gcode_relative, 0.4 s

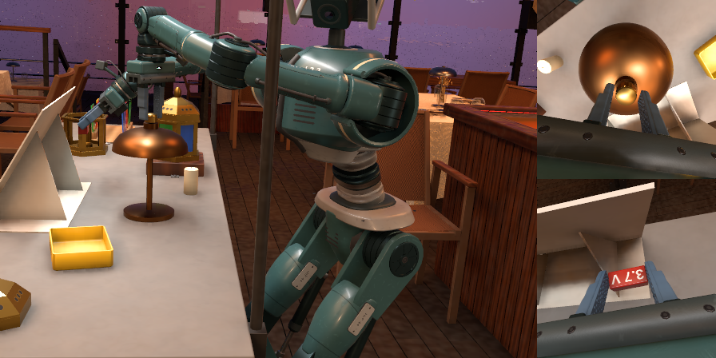R 524 -427 176, 72 -17 -67, -23 -97 0, 51. L 421 -142 244, -1 0 -100, 86 50 0, 35. Base. Camera 816 1340 485, -42 -88 -24, -91 41 6

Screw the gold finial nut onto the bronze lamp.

T1 G91 G1 X0.0 Y0.0 Z0.0 A0.0 B0.0 C0.0 S40.8
T2 G91 G1 X0.1 Y-0.2 Z0.3 A0.0 B0.0 C17.0 S47.9
